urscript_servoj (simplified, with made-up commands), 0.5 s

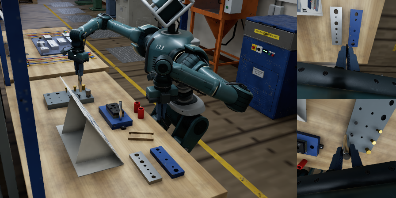R joints 113 59 -110 110 -79 86 18, 429 -276 193, 0 -1 -100, 50 -87 1, 20. L joints 139 96 -116 127 -79 111 -65, 287 400 240, -1 -1 -100, -99 16 0, 5. Torso joints 379. Base. Camera 800 1300 809, -41 -80 -43, -90 44 4
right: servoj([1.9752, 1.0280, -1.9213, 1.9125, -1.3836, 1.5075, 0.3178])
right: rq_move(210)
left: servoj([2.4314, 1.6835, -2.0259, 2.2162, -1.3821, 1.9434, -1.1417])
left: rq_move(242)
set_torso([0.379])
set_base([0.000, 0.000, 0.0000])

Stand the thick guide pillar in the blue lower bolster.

right: servoj([1.9631, 0.8536, -1.8969, 2.2435, -1.3794, 1.4011, 0.7975])
right: rq_move(254)
left: servoj([2.4306, 1.6855, -2.0265, 2.2176, -1.3842, 1.9424, -1.1426])
left: rq_move(255)
